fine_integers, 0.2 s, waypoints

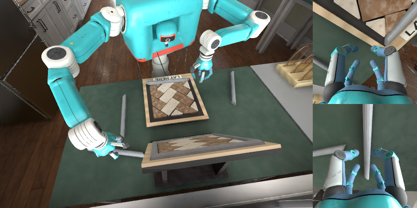R 507 -494 56, -12 8 -99, 16 -98 -10, 42, tips 0 -28 123, 28 0 123, 0 28 123, -28 0 123. L 359 64 73, 1 -2 -100, -55 -83 1, 42, tips 0 28 123, 28 0 123, 0 -28 123, -28 0 123. Base. Camera 780 -394 629, -54 23 -81, 46 89 -5
50711,-49361,5566,-30344,-2560,1664,4178,0,-2759,12334,2764,0,12326,0,2759,12322,-2758,0,12334,35945,6363,7301,29948,-9017,199,4180,0,2767,12330,2790,0,12337,0,-2753,12320,-2792,0,12350,0,0,0

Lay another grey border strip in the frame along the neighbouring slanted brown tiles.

50709,-49378,5571,-30375,-2714,1613,4191,0,-2756,12339,2754,0,12317,0,2720,12313,-2719,0,12324,43186,16775,6126,30654,-2935,-971,4227,0,2777,12329,2802,0,12332,0,-2810,12317,-2804,0,12345,-2,-3,5
